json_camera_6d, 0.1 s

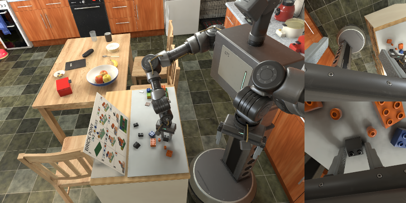R 88 216 1279, 8 71 70, -93 -20 31, 41. L 282 153 697, 8 71 70, -85 -31 42, 110. Base. Camera 1078, -8 -71 -69
{"right": {"position": [0.088, 0.216, 1.279], "rotation": [-0.358, 0.672, -0.648, -0.930, -0.197, 0.309], "gripper": 0.041}, "left": {"position": [0.282, 0.153, 0.697], "rotation": [-0.513, 0.630, -0.583, -0.854, -0.310, 0.418], "gripper": 0.110}, "base": [0.000, 0.000, 0.000]}

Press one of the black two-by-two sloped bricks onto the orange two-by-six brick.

{"right": {"position": [0.089, 0.215, 1.280], "rotation": [-0.358, 0.666, -0.654, -0.930, -0.198, 0.308], "gripper": 0.001}, "left": {"position": [0.282, 0.153, 0.697], "rotation": [-0.513, 0.630, -0.583, -0.854, -0.309, 0.418], "gripper": 0.110}, "base": [0.000, 0.000, 0.000]}
